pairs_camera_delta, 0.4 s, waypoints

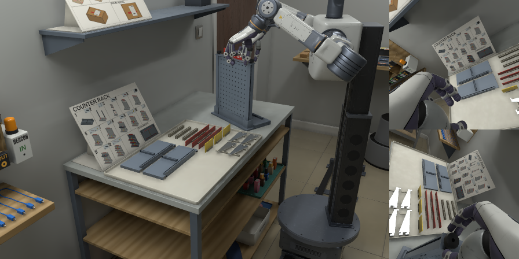R 278 -343 1828, 2 91 41, -91 19 -38, 30, tips 14 24 124, 23 69 125, 7 69 125, -10 41 59, -22 41 53. L 169 -257 1412, 2 92 40, 97 8 -23, 33, tips 15 -23 125, 24 -70 125, 6 -71 125, -10 -40 66, -21 -39 59. Base. Camera 791, -2 -92 -40

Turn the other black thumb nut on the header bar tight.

R: position x=-1 y=-1 z=+0 rotation rx=-1.3 ry=-39.9 rz=-17.5 thumb thumb_x=+1 thumb_y=+0 thumb_z=+0 index index_x=+0 index_y=+0 index_z=+0 middle middle_x=+0 middle_y=+0 middle_z=+0 ring ring_x=+0 ring_y=-1 ring_z=+6 little little_x=+1 little_y=-1 little_z=+5 | L: position x=+0 y=+0 z=+0 rotation rx=-0.1 ry=+0.0 rz=+0.0 grip=+1 thumb thumb_x=+0 thumb_y=+0 thumb_z=+0 index index_x=+0 index_y=+0 index_z=+1 middle middle_x=+0 middle_y=+0 middle_z=+0 ring ring_x=-1 ring_y=+0 ring_z=+0 little little_x=+1 little_y=+0 little_z=+0
